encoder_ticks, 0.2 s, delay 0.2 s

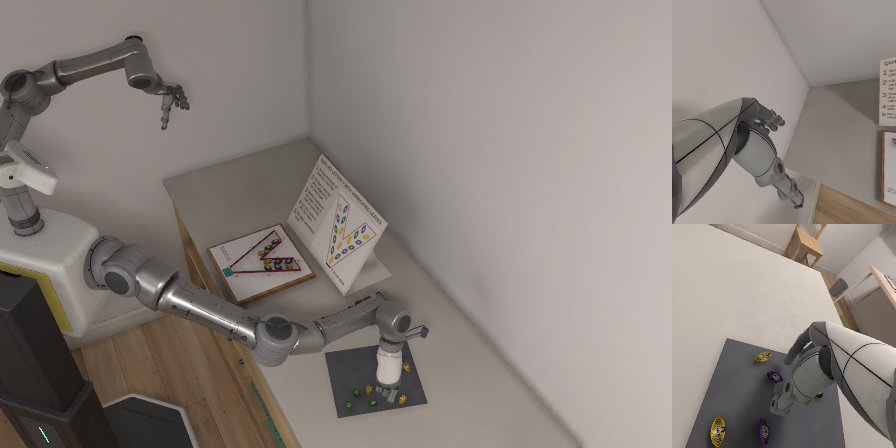R joints -10 72 2 59 62 -94 141, 215 -889 38, 20 3 -98, -97 -12 -21, 19, tips 16 26 122, 17 76 124, 7 47 80, -11 44 71. L joints 109 34 -70 72 -103 87 -119, 671 -53 493, 0 0 -100, -100 0 0, 104, tips 9 10 133, 25 -112 135, 6 -113 135, -11 -113 131. Torso joints 773. Base. Camera -747 -995 1547, 70 20 -68, 29 -96 1
1938,2865,2071,2716,2755,984,3647,19,16,26,122,17,76,124,7,47,80,-11,44,71,3292,2438,1252,2867,875,3034,696,104,9,10,133,25,-112,135,6,-113,135,-11,-113,131,773,0,0,2048

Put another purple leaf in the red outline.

1948,2847,2051,2700,2735,1015,3628,11,17,31,122,18,69,124,7,47,80,-11,44,71,3292,2438,1252,2866,875,3034,696,104,9,10,133,25,-112,135,6,-113,135,-11,-113,131,773,0,0,2048
